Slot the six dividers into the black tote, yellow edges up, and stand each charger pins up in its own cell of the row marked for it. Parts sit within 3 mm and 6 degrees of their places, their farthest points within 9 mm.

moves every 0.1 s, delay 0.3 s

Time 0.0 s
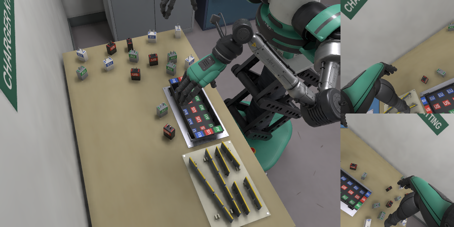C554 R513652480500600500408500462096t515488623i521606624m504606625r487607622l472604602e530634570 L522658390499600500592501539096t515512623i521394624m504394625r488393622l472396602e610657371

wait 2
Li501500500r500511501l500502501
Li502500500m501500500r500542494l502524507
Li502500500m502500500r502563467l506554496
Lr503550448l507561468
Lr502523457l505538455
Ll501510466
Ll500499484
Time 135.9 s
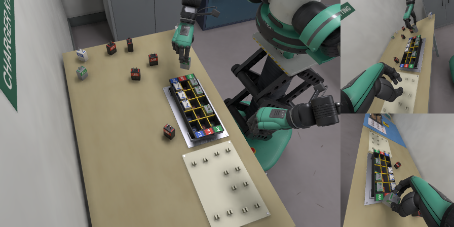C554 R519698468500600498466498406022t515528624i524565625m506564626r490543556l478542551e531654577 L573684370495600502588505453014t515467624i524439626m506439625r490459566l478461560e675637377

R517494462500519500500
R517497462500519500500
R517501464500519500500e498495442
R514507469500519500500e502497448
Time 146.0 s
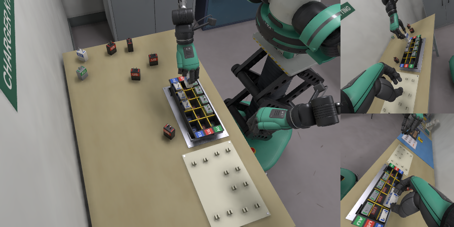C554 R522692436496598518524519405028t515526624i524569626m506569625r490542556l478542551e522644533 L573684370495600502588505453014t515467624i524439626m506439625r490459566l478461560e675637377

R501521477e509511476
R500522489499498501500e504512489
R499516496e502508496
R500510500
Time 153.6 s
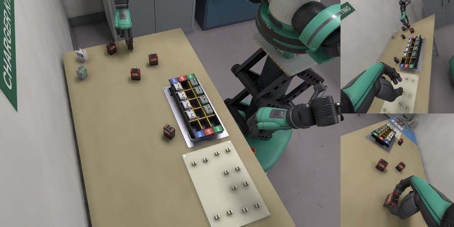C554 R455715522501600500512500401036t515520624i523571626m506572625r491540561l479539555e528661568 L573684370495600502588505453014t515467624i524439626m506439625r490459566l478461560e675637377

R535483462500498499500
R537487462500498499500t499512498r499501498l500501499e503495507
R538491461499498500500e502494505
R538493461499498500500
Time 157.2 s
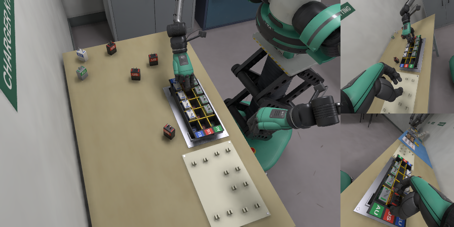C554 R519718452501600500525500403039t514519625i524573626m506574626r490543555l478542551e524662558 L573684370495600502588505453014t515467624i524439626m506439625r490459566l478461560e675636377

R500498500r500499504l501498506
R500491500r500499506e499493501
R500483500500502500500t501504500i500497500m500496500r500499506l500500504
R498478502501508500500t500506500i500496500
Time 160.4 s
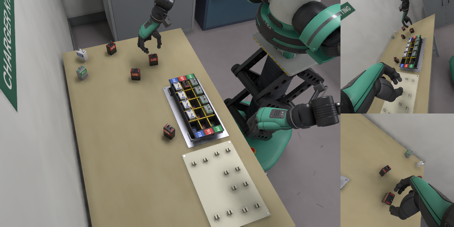C554 R483710498520598503404520482040t515519624i524574626m506575626r490540567l479539560e533651580 L573684370495600502588505453014t515467624i524439626m506439625r490459566l478461560e675637377

R501499499
R501500499
R500506495500497500500
R500513491500495500500e496501493
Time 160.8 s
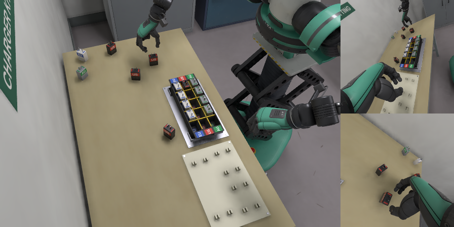C554 R481710500521598503403521486040t515519624i524574626m506575626r490540567l479539560e533651580 L573684370495600502588505453014t515467624i524439626m506439625r490459566l478461560e675637377

R500517493500496500500e497502495
R499517498t500503500i500496500m500497500e498503497
R500513500t500506500i500494500m500494500
R500507500i500494500
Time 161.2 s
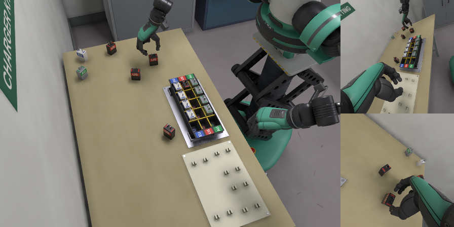C554 R481714497521598504404521481040t515519624i524574626m506575626r490540567l479539560e532652578 L573684370495600502588505453014t515467624i524439626m506439625r490459566l478461560e675636377

Rt500505500i500494500m500494500
R501501500t500504500i500494500m500494500
Rt500504500i500494500m500494500
Rt500502499i500498499m500499499
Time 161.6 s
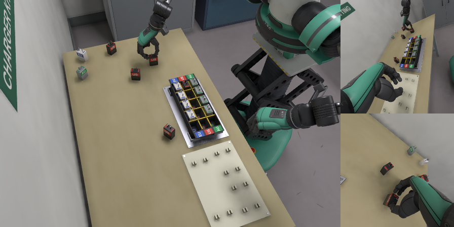C554 R481719497521598504404521481029t515525624i524568626m506569626r490540567l479539560e531653577 L573684370495600502588505453014t515467624i524439626m506439625r490459566l478461560e675637377

Rt500507498i499497498m500498498r500500498l500500499
Rt501512497i499495498m500496498r500500497l501500497
Rt501513497m500495498r500500497
Rr500500497l501500497
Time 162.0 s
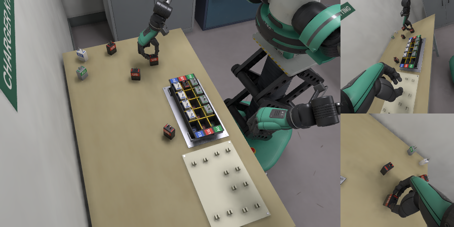C554 R481719497520598504404521481026t515525625i524565626m506566626r490540567l479539560e531653577 L573684370495600502588505453014t515467624i524439626m506439625r490459566l478461560e675637377

R500498500i499494498r500500497l501500497
R502492496500497500500r500500497
R506486492500494500500r500500497l500500498
R511483485500488500500r500500497l500500498
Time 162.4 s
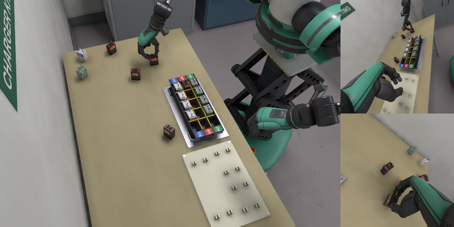C554 R481719497521598504404521481024t515527624i524565625m507566625r490540563l479539556e531653577 L573684370495600502588505453014t515467624i524439626m506439625r490459566l478461560e675637377

R515483480500484500500
R518484476500482500500r500501498l500501498
R519485474500481500500
R520486473500481500500
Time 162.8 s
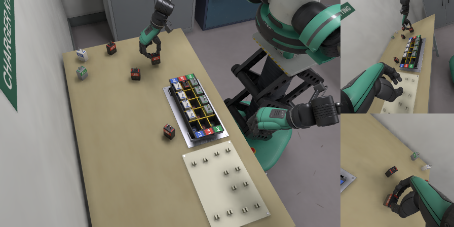C554 R485713492520598507407521469024t515527624i523565625m507566625r491540559l479539553e531652577 L573684370495600502588505453014t515467624i524439626m506439625r490459566l478461560e675637377

R520485472499481500500r499501499l500501499e494494487
R520485472499481500500e494493486
R521486473500482500500e494494485
R521486473500482500500r500501499l500501499
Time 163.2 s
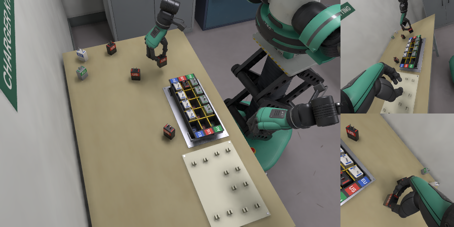C554 R493707481517598512420521444024t515527624i523565625m507566625r491541558l479540552e529651573 L573684370495600502588505453014t515467624i524439626m506439625r490459566l478461560e675637377

R520486473499481500500
R520487473499481500500
R520488473500482500500
R520488472500482500500
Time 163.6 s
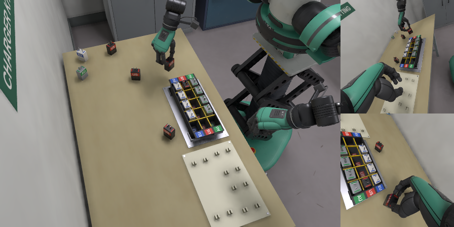C554 R502701469513598516439521424024t515527624i523565625m507566625r490542556l478541551e526648566 L573684370495600502588505453014t515467624i524439626m506439625r490459566l478461560e675637377

R521489472499482500500e495496475
R522491472499481500500e496496475
R522493472499481500500e497498474
R521497472500482499500e498500474
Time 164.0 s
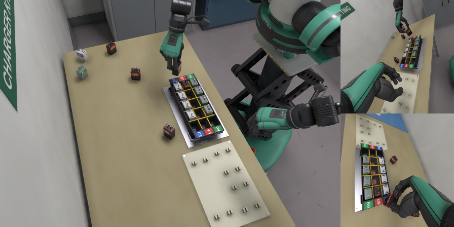C554 R510696457508598519462521410024t515527624i523565625m507566625r490542556l478542550e523647556 L573684370495600502588505453014t515467624i524439626m506439625r490459566l478461560e675637377

R520502474500482499500
R516508479499482500500
R512512485499481500500
R508513491499481500500
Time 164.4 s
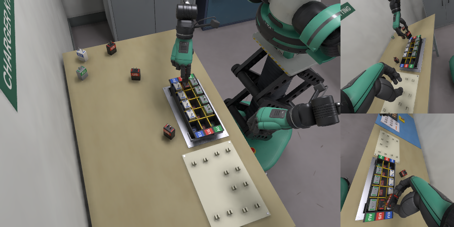C554 R519694445503598520489521403024t515527624i523565625m507566625r490542556l478542550e522646545 L573684370495600502588505453014t515467624i524439626m506439625r490459566l478461560e675636377

R505512495499482500500
R503511498500487500500
R501509499500491500500
R501506500
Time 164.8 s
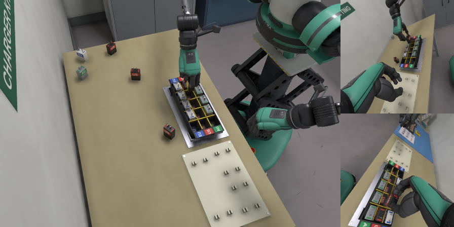C554 R524699439497598519517520403024t515527624i523565625m507566625r490542556l478542550e522650537 L573684370495600502588505453014t515467624i524439626m506439625r490459566l478461560e675636377

hold
hold
hold
R500506500500499500500
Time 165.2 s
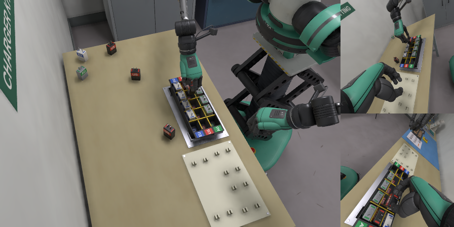C554 R524702438495598519528520406024t515527624i523565625m507566625r490542556l478542550e522653535 L573684370495600502588505453014t515467624i524439626m506439625r490459566l478461560e675636377

R500513500
R500519501
R500521501e500506501
R500520500
R500518500
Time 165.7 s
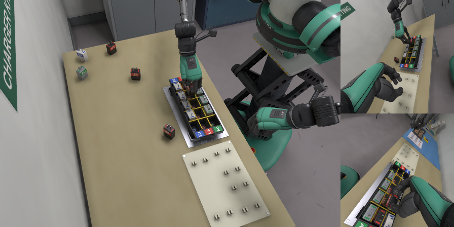C554 R524705438495598519529520406024t515527624i523565625m507566625r490542556l478542550e522655535 L573684370495600502588505453014t515467624i524439626m506439625r490459566l478461560e675636377

R501514500
R501510500t501509498i500496499m499496499r500501500
R500506500t500503500i500499500m500499500
R500503501t500499500i500501500m500501500r500499500
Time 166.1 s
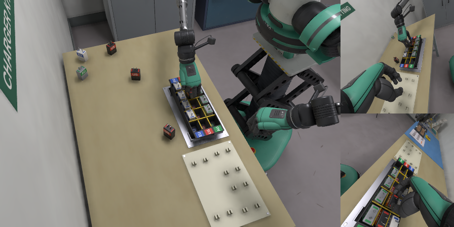C554 R524714438495598519529520406024t515527624i523565625m507566625r490542556l478542550e522658535 L573684370495600502588505453014t515467624i524439626m506439625r490459566l478461560e675637377

Rt500499500i500501500m500501500r500499500
R500500500t500498500i500502500m500502500
Rt500498500i500502500m500502500
Rt500496500i500505500m500505500r500500501l500499501
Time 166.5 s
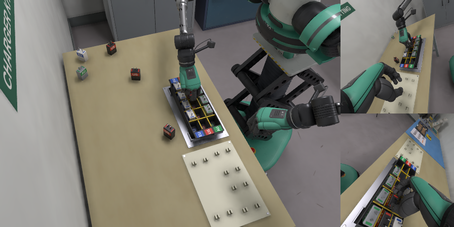C554 R524717438495598519529520406025t515526624i524566625m506566625r490543556l478542550e522659535 L573684370495600502588505453014t515467624i524439626m506439625r490459566l478461560e675637377

Rr500498503l500499503
Rr500499506l501498506
R500498500i500502500r500499504l500500504
R500491500i500501500r500500503l500500502
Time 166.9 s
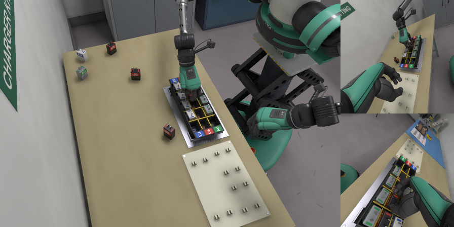C554 R524717438495598519529520406031t515523624i524569625m506570625r490542556l478541551e522659535 L573684370495600502588505453014t515467624i524439626m506439625r490459566l478461560e675637377

R500483501500501500500t500498500i500502500m500502500r500500502l500500502
R497478502500507500500
R493476504500514500500r500500502
R488479507500518500500r500500502l500500502e499485511
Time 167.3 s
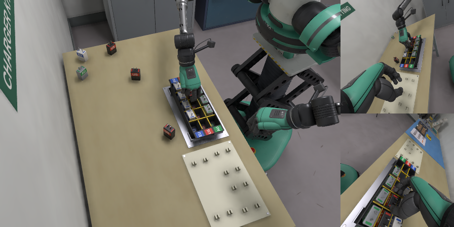C554 R524715438495598519529519406037t515521624i524573625m506573625r490540562l478540556e522659535 L573684370495600502588505453014t515467624i524439626m506439625r490459566l478461560e675637377

R484483510500518500500r500500502e499486513
R480488512500518500500r500500502
R479492513501518500500l501499501
R478494513501518500500
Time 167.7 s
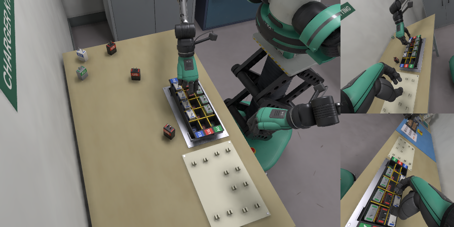C554 R522706440498598519512519403040t515519624i524574625m506575626r490540564l478540558e522654538 L573684370495600502588505453014t515467624i524439626m506439625r490459566l478461560e675636377

R478496513500518500500
R477498514500518500500
R478499514500518500500
R477500514501518500500
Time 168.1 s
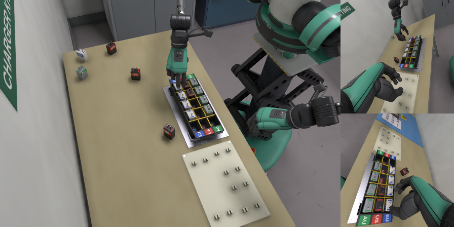C554 R514702445503598520488520403040t515519624i524574625m506575626r490540566l479539559e522651544 L573684370495600502588505453014t515467624i524439626m506439625r490459566l478461560e675637377

R478501514501517500500e501494508
R477501514500517501500
R478501513500518501500
R478502514501518500500
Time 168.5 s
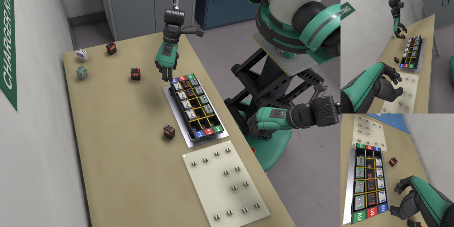C554 R503702451509598518459520411040t515519624i524574625m506575626r490540566l479539560e522650549 L573684370495600502588505453014t515467624i524439626m506439625r490459566l478461560e675637377

R478502514501518500500
R478503514500518500500
R478503514500518500500
R477503514500518500500
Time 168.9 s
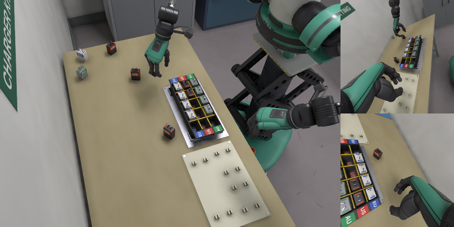C554 R494702457513598515437520425040t515519624i524574625m506575626r490540566l479539560e522648552 L573684370495600502588505453014t515467624i524439626m506439625r490459566l478461560e675637377

R478503514500517500500
R478503514501517500500e500497500
R478503514501518500500
R478503514500518500500
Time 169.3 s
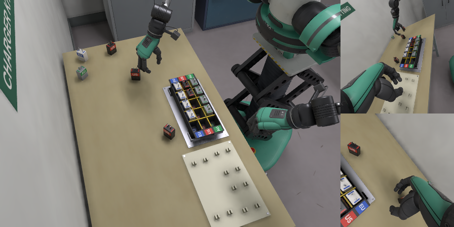C554 R484704463518598511419521445040t515519624i524574625m506575626r490540566l479539560e523649553 L573684370495600502588505453014t515467624i524439626m506439625r490459566l478461560e675637377

R478504514500518501500
R479504513501518501500
R481505512500518500500
R484505511500518500500
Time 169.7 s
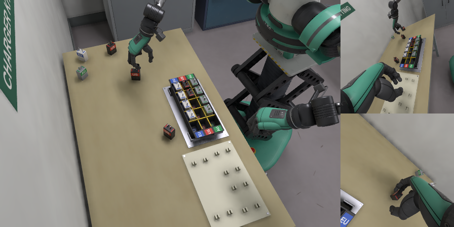C554 R474705469520598506408521468040t515519624i524574625m506575626r490540566l479539560e523649553 L573684370495600502588505453014t515467624i524439626m506439625r490459566l478461560e675637377

R486505509501517500500
R489506507501513500500
R491507506500509500500e500499496
hold
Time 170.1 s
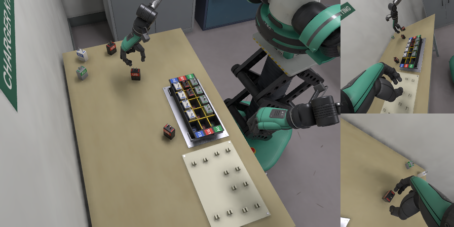C554 R466707475521598500402521495040t515519624i524574625m506575626r490540566l479539560e522650551 L573684370495600502588505453014t515467624i524439626m506439625r490459566l478461560e675637377

R499500501
hold
R500500500
R500501499
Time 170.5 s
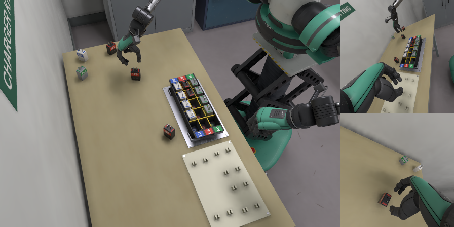C554 R462710477521598498403522509040t515519624i524574625m506575626r490540566l479539560e522650549 L573684370495600502588505453014t515467624i524439626m506439625r490459566l478461560e675637377

R501508494
R501514490500501501500
R500517493
R500517497t500503500i500497500m500497500
R500513500t500505500i500495500m500494500
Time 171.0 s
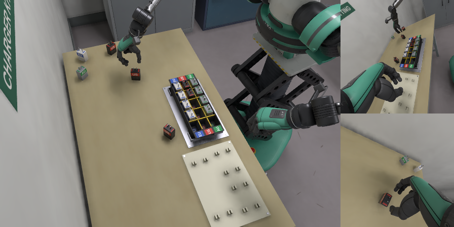C554 R462711476521598498403521509040t515519624i524574625m506575626r490540566l479539560e522650548 L573684370495600502588505453014t515467624i524439626m506439625r490459566l478461560e675637377

R501507501i500495500
R501503501t500504500i500495500m500494500
R500501500t500504500i500495500m500494500
Rt500504500i500495500m500494500
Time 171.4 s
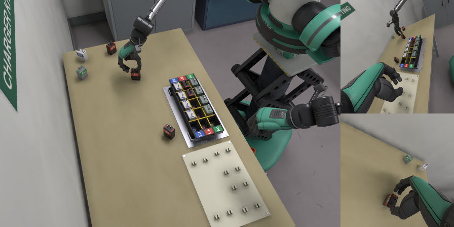C554 R462718474521598498403521510035t515522624i524571625m506572626r490540566l479539560e522654546 L573684370495600502588505453014t515467624i524439626m506439625r490459566l478461560e675637377

Rt500505500i500495500m500500499
Rt501503500i500499500m500498499
Rt501507498i499498499m500496498r500500499l500500499
Rt501511497i499496498m500493498r500500497l500500497
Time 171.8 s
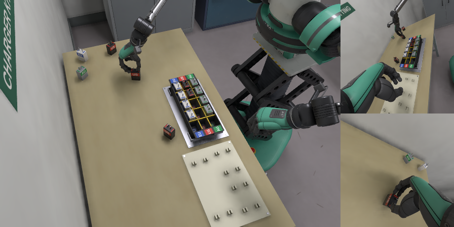C554 R462719474520598498403521510026t515524625i524566626m506566626r490540566l479539560e522654546 L573684370495600502588505453014t515467624i524439626m506439625r490459566l478461560e675637377

Rt501513497i499494498l501500497
R501499500500499500500m499493498r500500497
R503491498500497500500r500500497l501501497
R506483495500494500500
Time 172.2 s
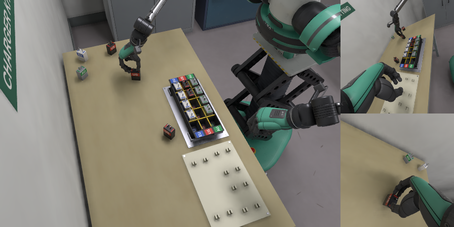C554 R462719474521598498403521510025t515526624i524565625m507565625r490540565l479539558e522654546 L573684370495600502588505453014t515467624i524439626m506439625r490459566l478461560e675637377

R511480492500488500500m500494498r500500497l500500498
R517482488500484500500r500500497l500500498
R522484484500482500500e500491503
R525485482500481500500
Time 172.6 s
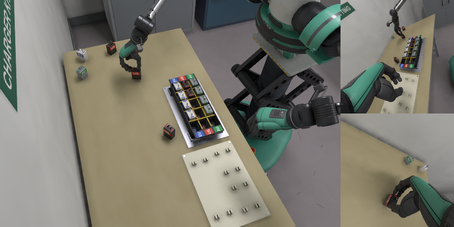C554 R464716473521598499402521505024t515526624i524565625m506565625r491540561l479540555e522653547 L573684370495600502588505453014t515467624i524439626m506439625r490459566l478461560e675637377

R526486481500481500500r499501498l500501499
R526486480500481499500
R526487480500481499500
R527488481500481500500t500512497r500501499l500501499
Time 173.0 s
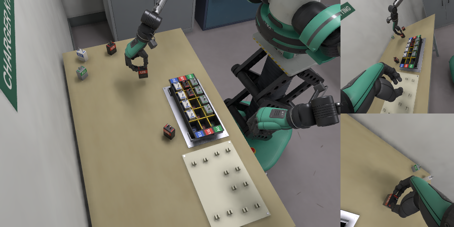C554 R472709467520598504404520479024t515526624i524565625m506565625r491540558l479540553e522649549 L573684370495600502588505453014t515467624i524439626m506439625r490459566l478461560e675637377

R527489481499481500500
R527489481499481500500e500494495
R527489480500481499500r500502499
R527489480500481499500
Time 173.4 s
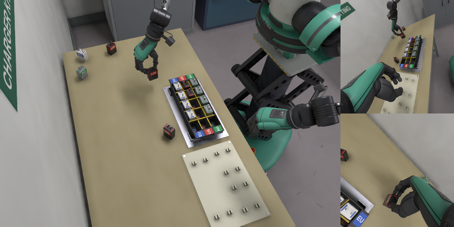C554 R484703458518598510414521453024t515526624i524565625m506565625r490541557l479541552e522648548 L573684370495600502588505453014t515467624i524439626m506439625r490459566l478461560e675637377

R527490481500481500500
R527490481500481500500
R527490481500481500500
R528491480500481500500
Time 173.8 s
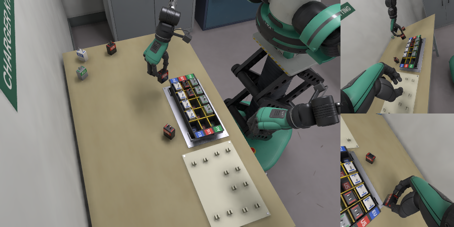C554 R495699450515598515431521430024t515526624i524565625m506565625r490543556l478542551e522646544 L573684370495600502588505453014t515467624i524439626m506439625r490459566l478461560e675636377

R528492480500482499500
R528493480500482499500e501497484
R528495480499481500500e501499483
R527498480499481500500e502501482
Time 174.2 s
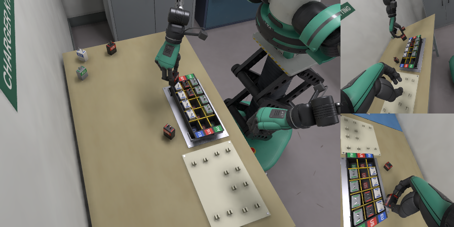C554 R507695442509598519454521414024t515526624i524565625m506565625r490543556l478542551e522646539 L573684370495600502588505453014t515467624i524439626m506439625r490459566l478461560e675637377

R526502481500481500500
R524506483500481500500
R520511487500481500500
R513513491499482500500
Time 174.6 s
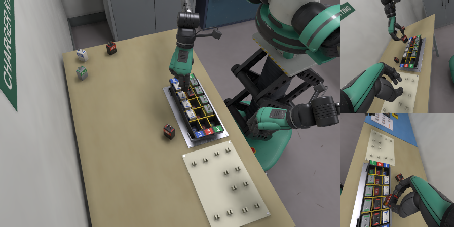C554 R518693434505598520477521405024t515526624i524565625m506565625r490543556l478542551e522646531 L573684370495600502588505453014t515467624i524439626m506439625r490459566l478461560e675637377

R508513495500482499500
R505512498500482500500
R503511499500486500500
R501509500499491500500
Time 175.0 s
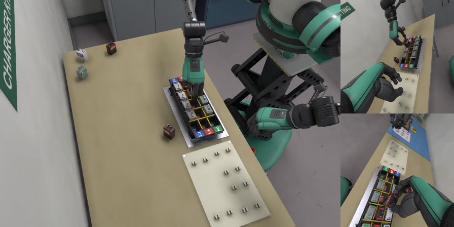C554 R527697427498598521508521403024t515526624i524565625m506565625r490543556l478542551e523649524 L573684370495600502588505453014t515467624i524439626m506439625r490459566l478461560e675637377

R501504500499495500500
hold
hold
hold
